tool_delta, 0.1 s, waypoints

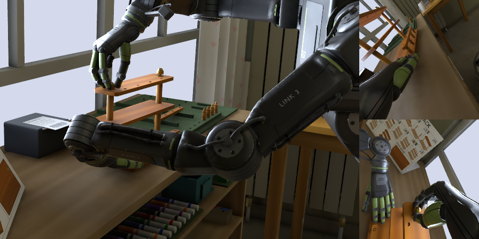R -140 271 1314, 0 100 1, -86 1 -51, 12, tips 15 34 125, 24 58 126, 6 63 125, -10 40 66, -21 39 59. L -116 494 1200, 4 98 20, -24 21 -95, 32, tips 56 -104 74, 27 -146 94, 4 -157 97, -18 -147 96, -40 -123 85. Base. Camera 469, 2 26 97, 100 -6 0

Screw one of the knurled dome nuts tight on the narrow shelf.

R499499500500500500488t502515494i498489496m500489496r500500498l500500498 L503504508494502500485t501501501i499505506m500509509r500506506l500500499 B500500500
